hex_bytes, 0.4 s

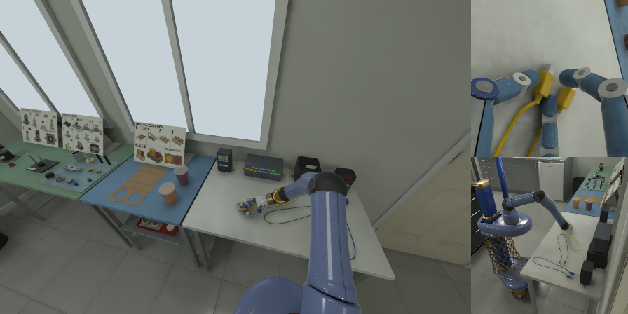R 50 758 508, -81 58 6, -22 -40 89, 26, tips 0 -21 147, 18 10 146, -18 10 147. Base. Camera 779, 0 62 79, 100 0 0

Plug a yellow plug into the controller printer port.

7DA7DB836800800800E3E8008408007D07E97EB83F7DA7F4800800800
